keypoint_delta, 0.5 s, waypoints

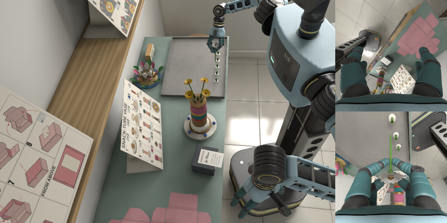R 109 1171 1224, -18 91 -37, 91 1 -42, 1, tips 19 -10 131, 19 8 131, -19 7 131, -19 -6 131. L 138 817 257, 0 100 0, -89 0 -46, 112, tips 19 66 131, 19 -66 131, -19 -66 131, -19 66 131. Base. Camera 1362, -11 81 57, 99 14 0

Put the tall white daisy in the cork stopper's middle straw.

R413368366520501491514500500t500502499i500496499m500496499r500503499 L499500499501501501501500501 B500500500
